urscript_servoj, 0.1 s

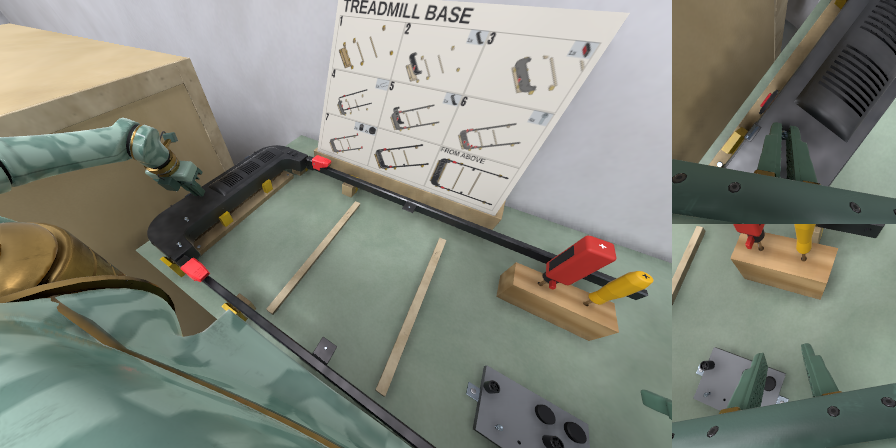R joints -11 66 19 132 -136 87 -24, 404 -354 153, 43 25 -87, 51 -86 1, 40. L joints 96 103 -106 91 -111 62 -2, 354 659 102, 29 12 -95, 41 -91 1, 8. Torso joints 302. Base. Head 32 50. Camera 145 41 553, 54 34 -77, 53 -85 0
servoj([-0.1921, 1.1434, 0.3276, 2.3031, -2.3682, 1.5263, -0.4265]) # right
rq_move(162) # right
servoj([1.6719, 1.7914, -1.8544, 1.5959, -1.9385, 1.0879, -0.0340]) # left
rq_move(237) # left
set_torso([0.302])
set_base([0.000, 0.000, 0.0000])
set_head([0.5596, 0.8726])

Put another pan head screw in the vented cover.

servoj([-0.1908, 1.1441, 0.3263, 2.3034, -2.3685, 1.5265, -0.4254]) # right
servoj([1.6716, 1.7897, -1.8554, 1.5936, -1.9370, 1.0866, -0.0343]) # left
rq_move(209) # left
set_head([0.5582, 0.8733])
